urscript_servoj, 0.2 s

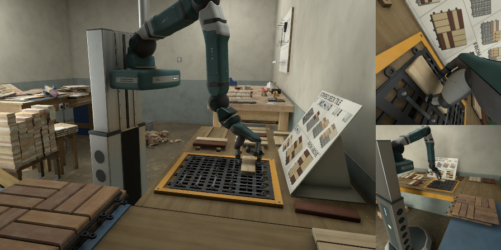R joints 8 60 116 -37 -28, 558 -69 33, 9 -30 -95, 97 25 1, 26, tips 15 19 124, 16 75 125, 6 45 64. Torso joints 806. Base. Camera 803 -958 366, -47 86 -22, 88 48 0
servoj([0.1329, 1.0533, 2.0167, -0.6492, -0.4966])
rq_move(187)
set_thumb([0.015, 0.019, 0.124])
set_index([0.016, 0.075, 0.125])
set_middle([0.006, 0.045, 0.064])
set_torso([0.806])
set_base([0.000, 0.000, 0.0000])

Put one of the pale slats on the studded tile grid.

rq_move(225)
set_thumb([0.015, 0.023, 0.124])
set_index([0.016, 0.071, 0.125])
set_middle([0.006, 0.045, 0.063])
set_base([0.000, 0.000, -0.0001])
